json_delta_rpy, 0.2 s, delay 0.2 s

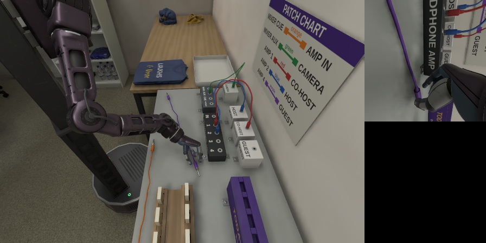R 202 -541 21, -32 -63 -70, 89 -46 0, 15, tips 13 20 105, 13 58 106, 5 37 62, -8 34 55, -18 33 50. Base. Camera -52 -793 630, 43 54 -72, 75 -66 -4

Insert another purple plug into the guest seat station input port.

{"arm": {"grip": 0.04, "thumb": {"thumb_x": 0.0, "thumb_y": 2.8, "thumb_z": 0.0}, "index": {"index_x": 1.1, "index_y": -3.7, "index_z": 0.1}}}
